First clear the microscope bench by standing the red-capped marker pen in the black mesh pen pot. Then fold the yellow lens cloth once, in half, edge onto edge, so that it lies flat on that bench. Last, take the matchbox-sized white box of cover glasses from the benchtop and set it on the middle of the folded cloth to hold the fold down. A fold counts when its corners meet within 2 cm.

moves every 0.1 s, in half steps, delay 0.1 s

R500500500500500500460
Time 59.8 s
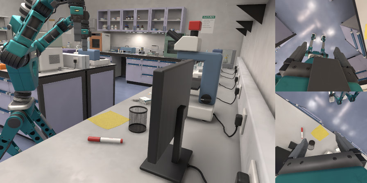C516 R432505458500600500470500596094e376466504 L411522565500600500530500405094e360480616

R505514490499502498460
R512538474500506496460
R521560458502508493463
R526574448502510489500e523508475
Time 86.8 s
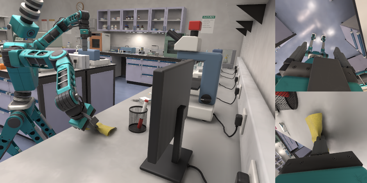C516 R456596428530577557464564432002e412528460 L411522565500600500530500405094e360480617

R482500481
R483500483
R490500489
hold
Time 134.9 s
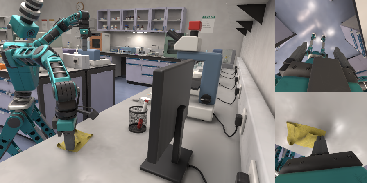C516 R442596392498599512517512402001e403523444 L411522565500600500530500405094e360480617

R501500502500500500511
hold
hold
hold
hold
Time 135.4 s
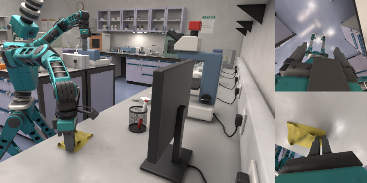C516 R442596392498599512517512402012e403523444 L411522565500600500530500405094e360480617

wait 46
R502502495490488497500
R505504492483476495500
R509502490484476497500
R510500488489482498500
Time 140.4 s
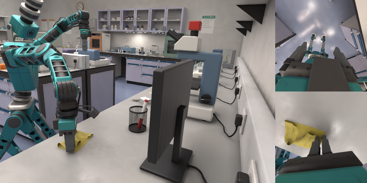C516 R443597391499600505526505404012e405521447 L411522565500600500530500405094e360480617

R507492489495484498500
R504482494497480499540
R498472505500466500540
R491468516500450500540
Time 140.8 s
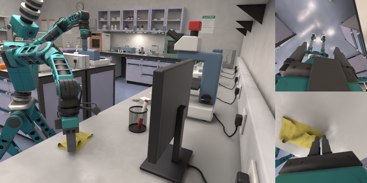C516 R444595389500600500540500408012e405520448 L411522565500600500530500405094e360480617

R485478523500438500540
R484492527500432500540
R484500525500434500540
R485498523500440500540
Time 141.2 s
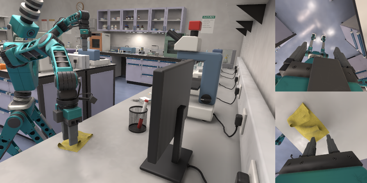C516 R442590394500600500576500435042e406510453 L411522565500600500530500405094e360480617

R488498519500452500537
R492500514500466500500
R496500506501482502500
hold
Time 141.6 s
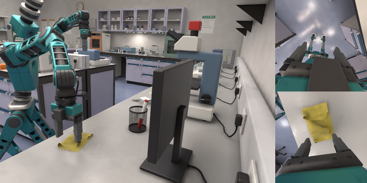C516 R439590398501600500594499467078e405504456 L411522565500600500530500405094e360480617

R498500501500500500500
hold
hold
R501512491501498502500
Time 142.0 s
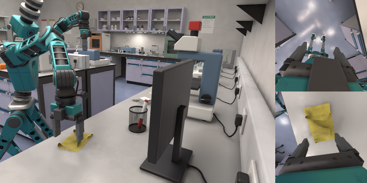C516 R439590398500600500595500469088e405504456 L411522565500600500530500405094e360480617

R501522485
R500528489
R501526497
R500520500
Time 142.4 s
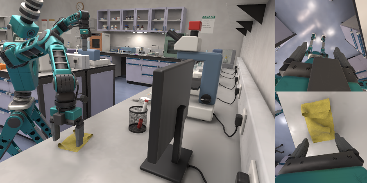C516 R439594396499600500595501470088e405508453 L411522565500600500530500405094e360480617

R500514500
R500512500
R500508500
hold
